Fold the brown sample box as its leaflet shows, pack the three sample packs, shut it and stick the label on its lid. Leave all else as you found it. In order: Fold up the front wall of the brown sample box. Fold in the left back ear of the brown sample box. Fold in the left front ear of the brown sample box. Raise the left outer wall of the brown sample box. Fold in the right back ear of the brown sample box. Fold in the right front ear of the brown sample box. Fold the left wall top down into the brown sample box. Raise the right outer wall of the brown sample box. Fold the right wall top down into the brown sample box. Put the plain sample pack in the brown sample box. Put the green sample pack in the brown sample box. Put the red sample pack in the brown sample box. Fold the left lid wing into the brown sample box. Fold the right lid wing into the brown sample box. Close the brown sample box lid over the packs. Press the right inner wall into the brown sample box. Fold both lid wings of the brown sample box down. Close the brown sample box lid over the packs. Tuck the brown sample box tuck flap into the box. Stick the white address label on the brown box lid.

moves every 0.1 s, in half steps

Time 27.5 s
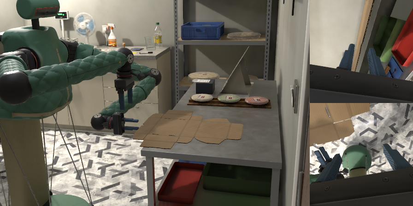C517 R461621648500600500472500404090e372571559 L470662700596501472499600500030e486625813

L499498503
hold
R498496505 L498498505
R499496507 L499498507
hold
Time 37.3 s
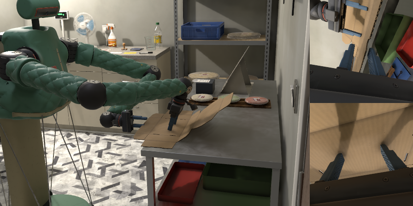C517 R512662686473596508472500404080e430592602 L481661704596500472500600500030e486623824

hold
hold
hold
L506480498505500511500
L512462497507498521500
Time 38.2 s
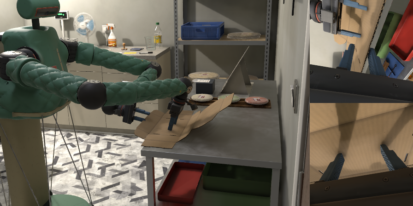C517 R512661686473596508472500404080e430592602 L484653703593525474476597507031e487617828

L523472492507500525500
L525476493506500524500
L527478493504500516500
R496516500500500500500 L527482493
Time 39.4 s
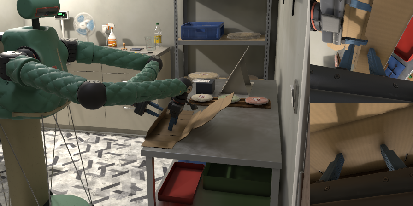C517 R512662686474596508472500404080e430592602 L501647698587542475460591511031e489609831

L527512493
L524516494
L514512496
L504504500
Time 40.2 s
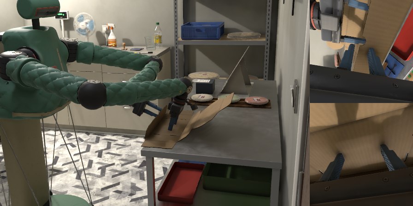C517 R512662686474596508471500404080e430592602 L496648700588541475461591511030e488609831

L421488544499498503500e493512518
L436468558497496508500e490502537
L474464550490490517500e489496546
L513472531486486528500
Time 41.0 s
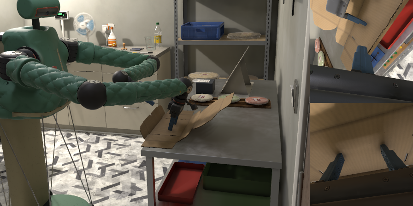C517 R512662686474596508471500404080e430592602 L492639713575562479435575490000e484610845

L539488514483486531500
L540490513484484533500
L540494513484484533500e489498526
L540498513485484530500
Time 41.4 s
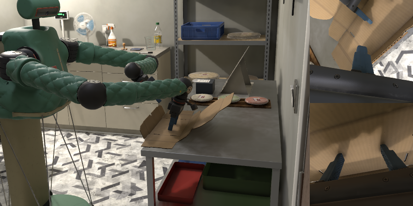C517 R512662686474596508471500404080e430592602 L500638716561576478421556474000e482610851

L540500513483484531500
L540502513483486531500
L540502513483486531500
L540502513484484533500
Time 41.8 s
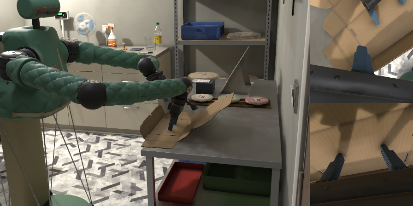C517 R512662686474596508471500404080e430592602 L509638719545585474415533459000e479611857

L540502513484484533500
L540502513483486531500
L542500512483484531500
L541500511483484531500
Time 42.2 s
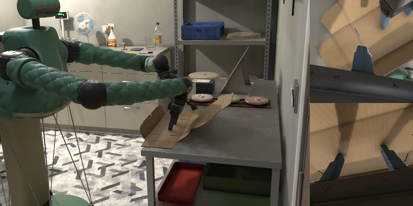C517 R512662686474596508471500404080e430592602 L518639722527591468415507447000e477613860

L540500511483484531500
L541498511484484533500
L541498511484486533500
L540500511483486531500
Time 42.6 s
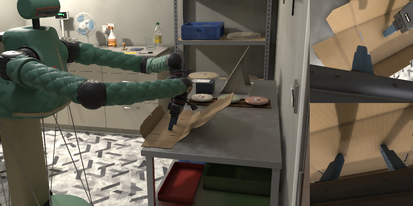C517 R512662686474596508471500404080e430592602 L527639725509591459423480439000e475616861

L540500511483484531500
L541500511485484530500e502514488
L541504509485484530500
L539506510483484531500
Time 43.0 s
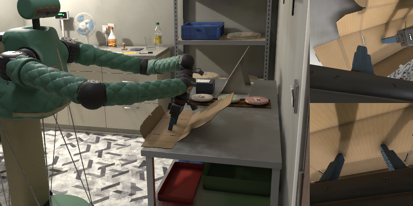C517 R512662686474596508471500404080e430592602 L536640727495586449438457435000e475619861

L536510508482484534500
L536512508483484531500
L536518508483484531500
L536520508485484530500
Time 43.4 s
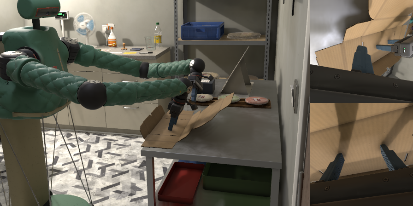C517 R512662686474596508471500404080e430592602 L544643729482575437459436436000e473624859

L536520508485486530500
L535524507485486530500
L534552503488488523500
L532574499491492515500
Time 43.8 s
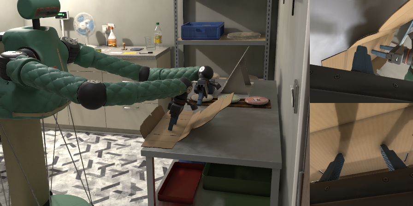C517 R512662686474596508471500404080e430592602 L552651731474563427480423440000e473631855

L518552497e503524466
L506518498e507504480
hold
hold
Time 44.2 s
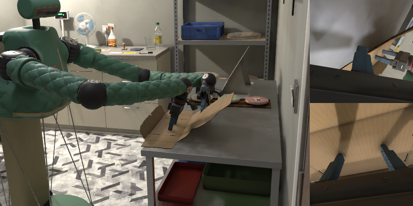C517 R512662686474596508471500404080e430592602 L555658731473561426483421441000e472634852

hold
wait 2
L498496496
hold
hold
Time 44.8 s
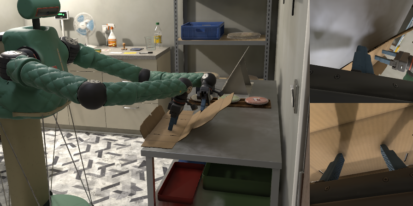C517 R512662686474596508471500404080e430592602 L555658730473561426483421441000e472633852

hold
L498508490501500502500
L499516477
L492512460
L485500454
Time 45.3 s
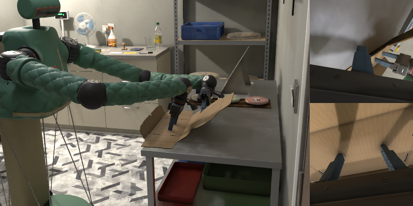C517 R512662686474596508471500404080e430592602 L555660726472561426484421441000e473635849

L476484469
L469472487
L464466502499498498500
L460464502498496496500
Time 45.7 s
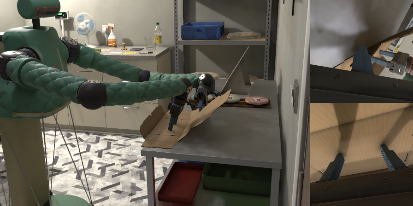C517 R512662686473596508471500404080e430592602 L549656722473561426484421441000e472635851

L456466495499490492500
L456466484496484486500e485498532
L460470472496480484500
L464470461496480484500
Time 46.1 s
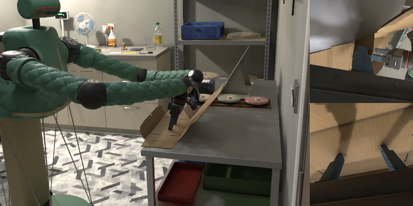C517 R512662686474596508471500404080e430592602 L541650720487561422483421441000e469634859

L468478451494480485500
L475488446494480485500
L483502440496482486500
L492512440498486490500
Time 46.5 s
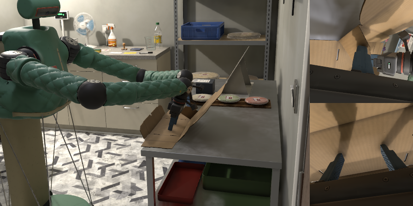C517 R512662686474596508471500404080e430592602 L536647709505559420483421441000e468636859

L500520450498492494500
L507526460
L510528467
L512526473e509512466
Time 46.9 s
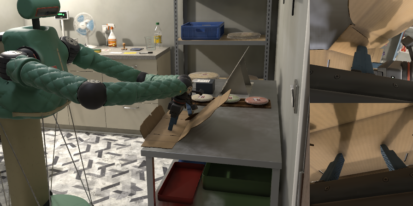C517 R512662686474596508471500404080e430592602 L537653700509558419483421441000e469639852

L508518483
L500500500
L482478534
L465460567
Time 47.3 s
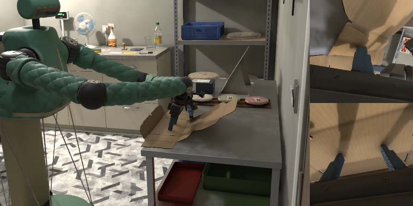C517 R512662686473596508471500404080e430592602 L538654699509558419483421441000e469639853

L448460583501504502500
L437470581502506504500
L429484578504508505500
L422492577505510507500e462478575
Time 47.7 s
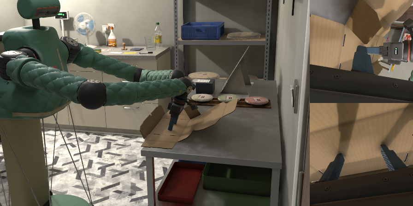C517 R512662686474596508471500404080e430592602 L525648718505560420483422440000e462634871

L419494576503510507500e460476574
L417496577504510509500e456476571
L418498574506512508500e455476567
L419498571505512507500e455474563
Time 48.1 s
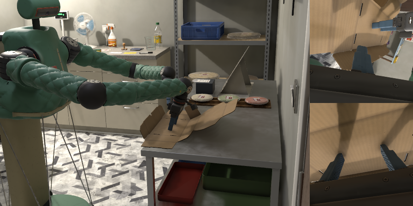C517 R512662686474596508471500404080e430592602 L508647734497562422483423439000e452628888

L420508558503510507500e457480553
L422520536503508507500e466490536
L440540486
L467552449501504502500
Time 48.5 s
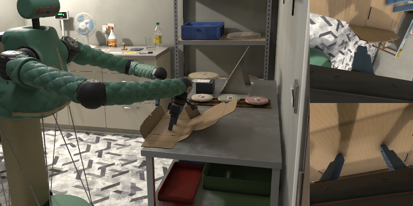C517 R512662686474596508471500404080e430592602 L494652741490564423483423438000e444625896

L500532459
L525502492
L541484509
L542486502
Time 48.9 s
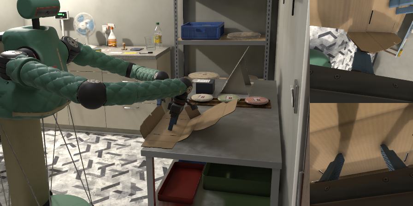C517 R512662686474596508471500404080e430592602 L497655737489563423483423439000e447629891

L544488490
L543490479
L541492468
L535492459
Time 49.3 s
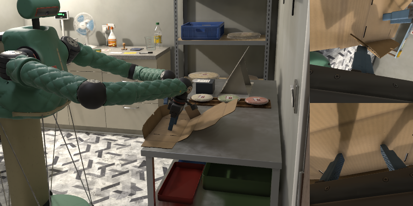C517 R512662686474596508471500404080e430592602 L507653733489563424482423439000e452631885

L525490450502504504500
L516486445502508506500
L505488446503510507500e544508435
L493492449503510507500
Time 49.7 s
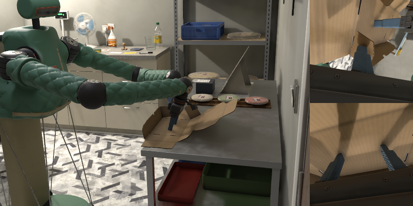C517 R512662686474596508471500404080e430592602 L511652723482564425482423438000e460634873

L483498451503510507500
L473502453501510508500
L463506459502510510500
L456510469503508507500
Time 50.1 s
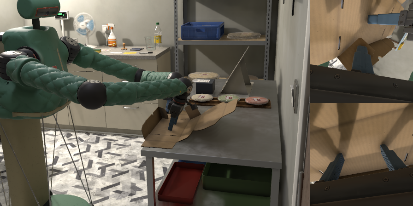C517 R512662686473596508471500404080e430592602 L506652713473564428483423438000e465636864

L453514477502506504500
L457514486
L472508495
L492496501
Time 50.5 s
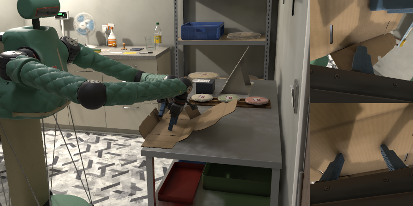C517 R512662686474596508471500404080e430592602 L498655710470564429482423438000e464638863

L519466520
L538438538501498497500
L535426542505494487500
L518430532510492476500e516444522
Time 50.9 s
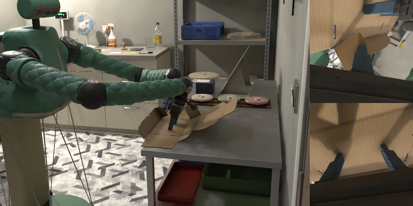C517 R512662686474596508471500404080e430592602 L503647715472565429482424438000e465633867

L507438521513490470500e515446520
L500446515515488468500
L494460516515488468500
L489470520513486469500
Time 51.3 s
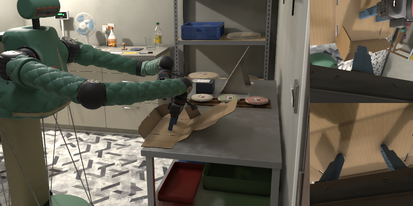C517 R512662686474596508471500404080e430592602 L504635720495576435471437428000e467622872

L487486525513486469500
L484500529513488469500
L483514531515488468500
L480524535515488468500
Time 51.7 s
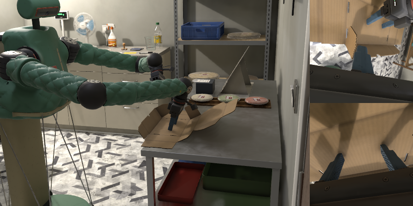C517 R512662686474596508471500404080e430592602 L502634726516580442465449421000e465618878

L481532532513488469500
L485536530513488469500
L487540525515488468500
L490542522515488468500
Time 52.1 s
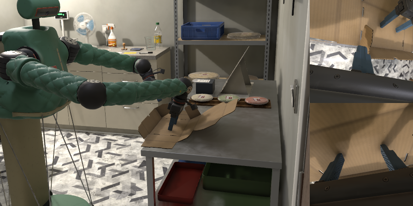C517 R512662686474596508471500404080e430592602 L499642733542578454463468413000e461620882

L492544517515486468500e495526493
L497546512513486469500
L498546512513488469500
L497550512515488468500
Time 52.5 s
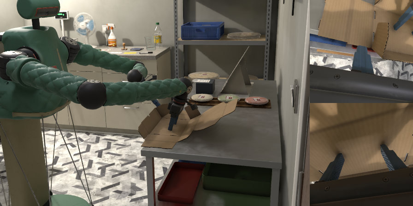C517 R512662686474596508471500404080e430592602 L498652737563569465466485407000e459626881

L497550512515486468500
L496544510513488470500
L496528506508492479500
hold
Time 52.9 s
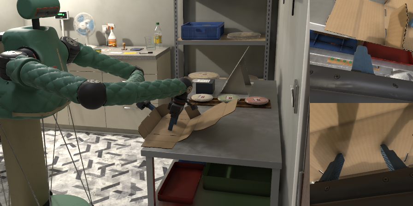C517 R512662686474596508471500404080e430592602 L498661739578558476472499404000e457634877

hold
hold
L512508497
L523518492e505502491
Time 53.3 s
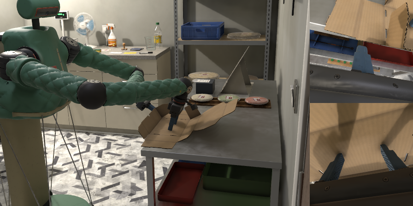C517 R512662686474596508471500404080e430592602 L498662739579557477472500404000e457635877

L528522490e508502488
L530520489e506504489
L531520491e504506490
L527518491e504506490
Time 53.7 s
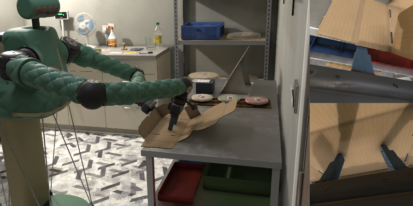C517 R512662686474596508471500404080e430592602 L505667737579557477472500404000e458635875

L515502494
L505486496501500502500
L502478495501500506500
L504478494503500512500
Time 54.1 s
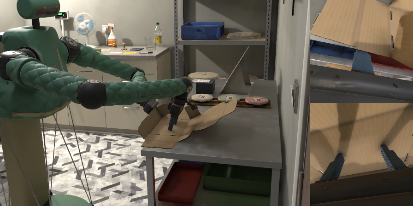C517 R512662686474596508471500404080e430592602 L507667737577559477472499404000e459635874

L506476489504500516500
L509474485504500516500
L510468478503500512500
L513462470501500506500
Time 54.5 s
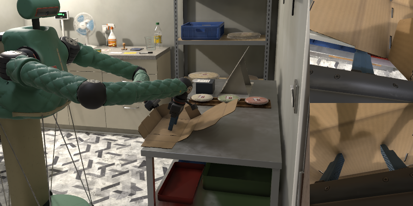C517 R513662686474596508471500404080e430592602 L507665736569570481473500404000e462632871

L512456462
L502466464499502498500e523494468
L498470466e523496466
L497474468e520500465
